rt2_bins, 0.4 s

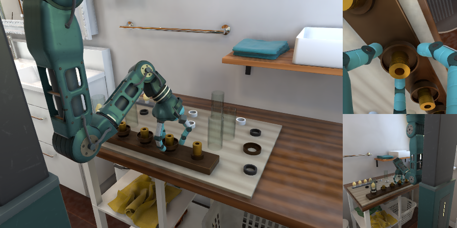R 346 -67 67, 0 0 -100, -53 85 0, 59, tips 0 -38 152, 33 19 152, -32 18 152. Base. Camera -256 -492 528, 74 51 -44, 55 -84 -4

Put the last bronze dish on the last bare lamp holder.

0 128 128 129 128 128 128 136 128 124 128 131 130 128 124 130 128 128 128 128
